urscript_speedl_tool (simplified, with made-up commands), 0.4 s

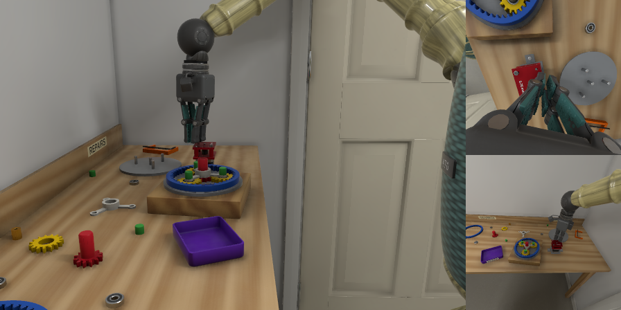R -93 199 962, -3 100 -4, -88 -1 48, 6. Camera 295, 0 25 97, 100 0 0

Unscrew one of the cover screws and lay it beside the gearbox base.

speedl(in_tool([0.000, 0.010, 0.002, -0.04, 0.00, 0.70]), a=5)
rq_move(206)
